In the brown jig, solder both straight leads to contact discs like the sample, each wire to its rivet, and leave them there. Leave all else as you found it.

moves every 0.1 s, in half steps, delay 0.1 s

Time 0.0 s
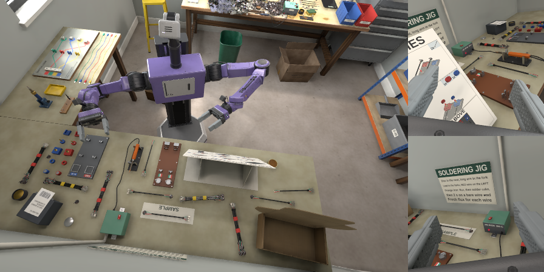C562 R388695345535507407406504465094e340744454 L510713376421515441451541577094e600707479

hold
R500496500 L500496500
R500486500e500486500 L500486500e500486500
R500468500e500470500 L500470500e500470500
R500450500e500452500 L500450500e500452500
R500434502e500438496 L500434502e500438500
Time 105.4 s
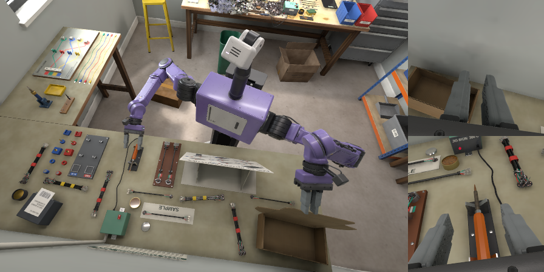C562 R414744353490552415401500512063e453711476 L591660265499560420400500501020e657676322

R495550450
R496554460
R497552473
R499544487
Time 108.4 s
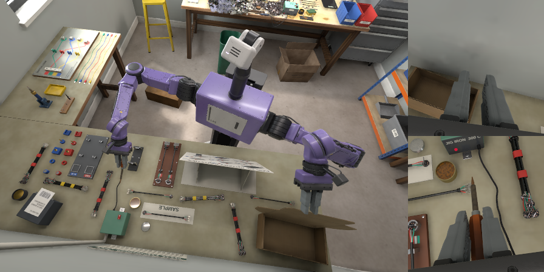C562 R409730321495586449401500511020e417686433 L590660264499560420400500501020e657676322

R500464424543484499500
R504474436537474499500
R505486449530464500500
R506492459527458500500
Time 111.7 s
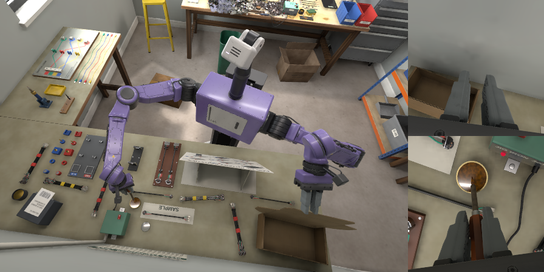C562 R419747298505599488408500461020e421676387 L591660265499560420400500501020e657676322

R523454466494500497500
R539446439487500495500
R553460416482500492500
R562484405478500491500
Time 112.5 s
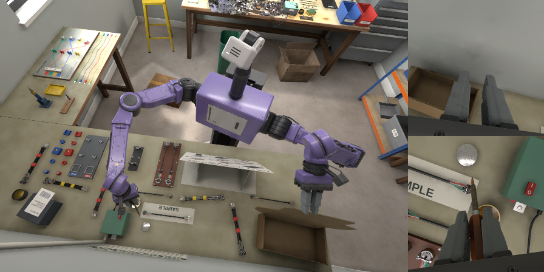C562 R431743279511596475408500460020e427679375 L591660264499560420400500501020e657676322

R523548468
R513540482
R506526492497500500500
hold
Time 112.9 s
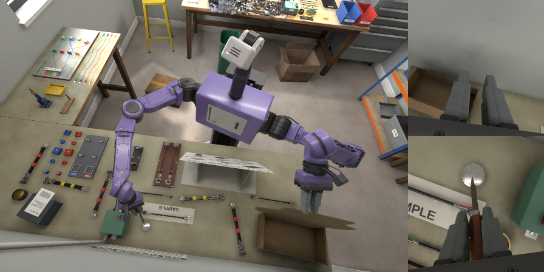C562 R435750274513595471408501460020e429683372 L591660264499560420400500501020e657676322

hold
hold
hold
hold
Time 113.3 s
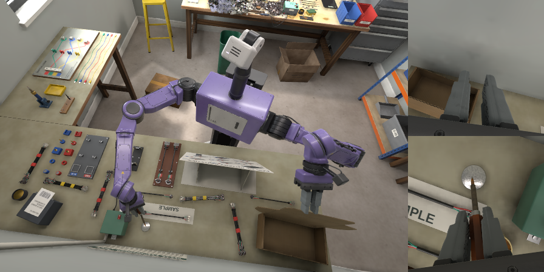C562 R435751273513594470408500460020e428684372 L591660265499560420400500501020e657676322

hold
hold
hold
hold
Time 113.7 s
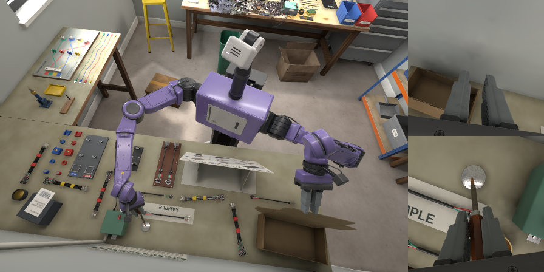C562 R435751273513594470408500460020e428684372 L591660265499560420400500501020e657676322

hold
hold
hold
hold
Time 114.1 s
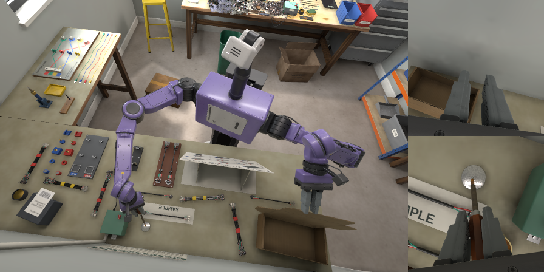C562 R435751273513594470408500460020e428684372 L591660265499560420400500501020e657676322

hold
R501488501
R503470506504500502500
R513452523508500503500
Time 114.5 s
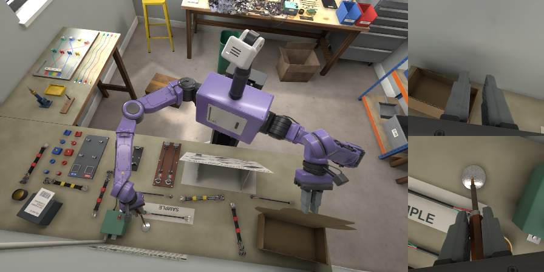C562 R435751273513595470408500461020e428683372 L591660265499560420400500501020e657676322

R526440546514500506500
R543440577519500509500
R557442600526500511500
R563450616529500511500
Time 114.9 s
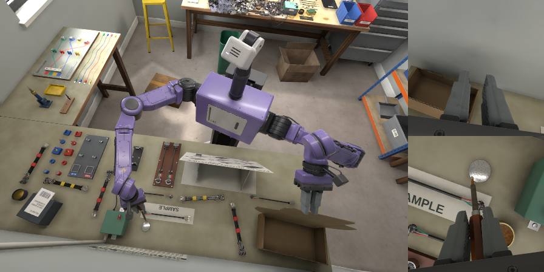C562 R439743280510597476408500461020e427676377 L591660264499560420400500501020e657676322

R567456623529500511500
R567470626525500510500
R563482627518500508500
R560496627513500505500
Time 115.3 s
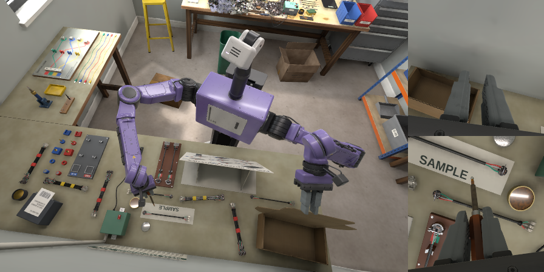C562 R449736297504599489408500461020e425668385 L591660264499561420400500501020e657676322

R557506627508500503500
R553512623
R548514614
R536520592
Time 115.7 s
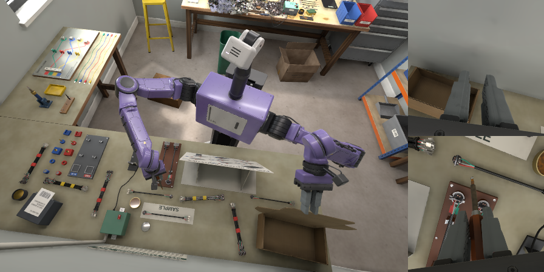C562 R457737316502600492408499461020e421667396 L590660264499561420400500501020e657676322

R527526568
R517532539503500500500
R511532517
R505524506
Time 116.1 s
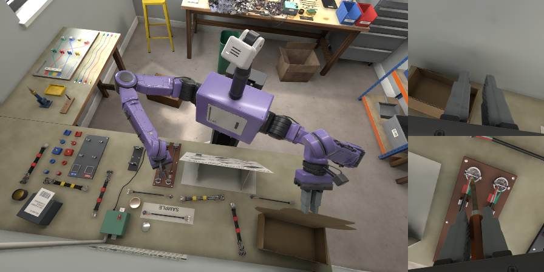C562 R461741326502600493408500461020e419669401 L591660265499560420400500501020e657676322

hold
hold
hold
hold
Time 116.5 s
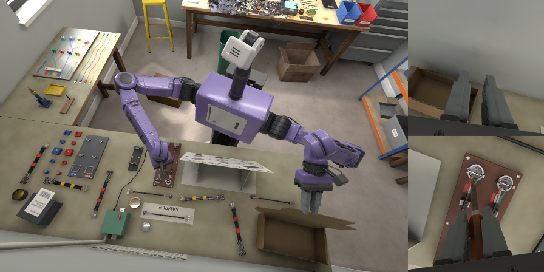C562 R461743326502600494408500461020e419669400 L591660264499560420400500501020e657676322

hold
R502502496
R502504493
R502506493
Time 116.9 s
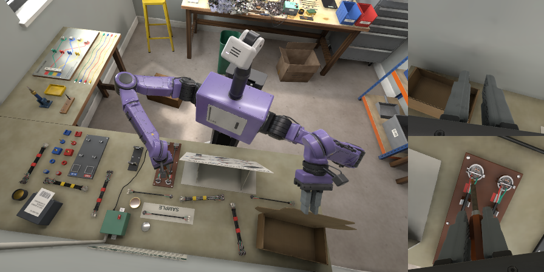C562 R461743326502600494408500461020e419669400 L591660264499560420400500501020e657676322

R500508494
hold
hold
hold
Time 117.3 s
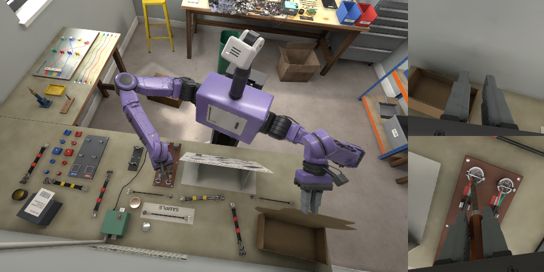C562 R461744325502600494408500461020e419670399 L591660265499560420400500501020e657676322

hold
hold
hold
hold
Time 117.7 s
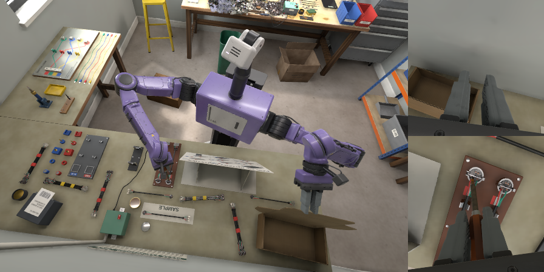C562 R461744325502600493408500461020e419670399 L591660265499560420400500501020e657676322

hold
hold
hold
hold
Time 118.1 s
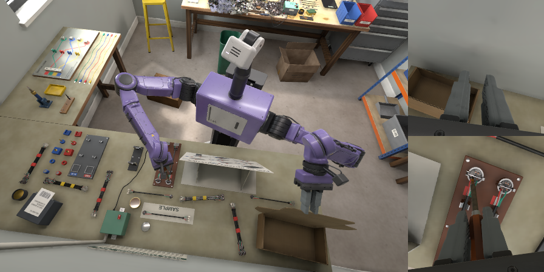C562 R461744325502600493408500461020e419670399 L591660265499560420400500501020e657676322

hold
hold
hold
hold
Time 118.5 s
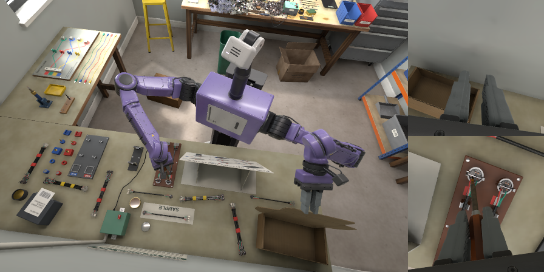C562 R461744325502600493408500461020e419670399 L591660265499560420400500501020e657676322

hold
hold
hold
hold
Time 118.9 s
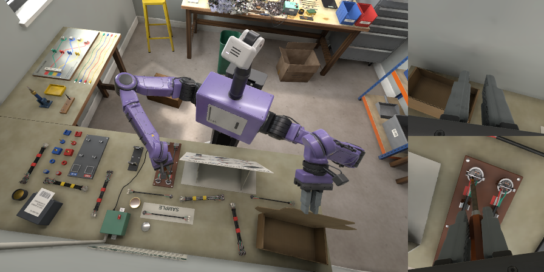C562 R461744325502600493408500461020e419670399 L591660265499560420400500501020e657676322

hold
hold
hold
R499490501
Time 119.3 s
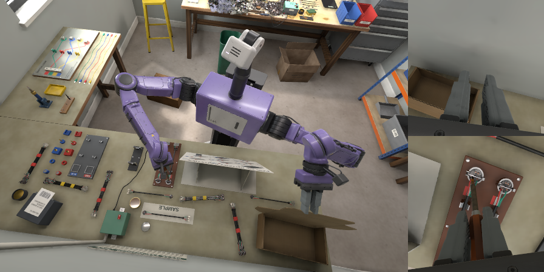C562 R461744325502600493408500461020e419670399 L591660265499560420400500501020e657676322

R496476501e498500507
R482460492
R464450479
R435454456
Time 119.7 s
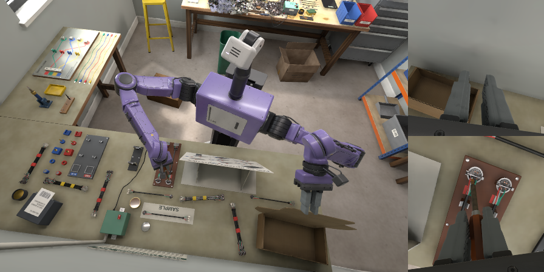C562 R460741325502600494408500460020e419669400 L591660264499560420400500501020e657676322

R409464437
R390480425
R380494420499500499500
R380508423496500498500
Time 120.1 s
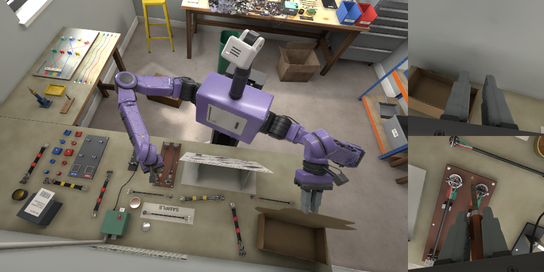C562 R447735316503600494408500460020e420668397 L591660264499560420400500501020e657676322

R383522426
R388532432494500500500
R395538436494500500500
R412542445494500500500
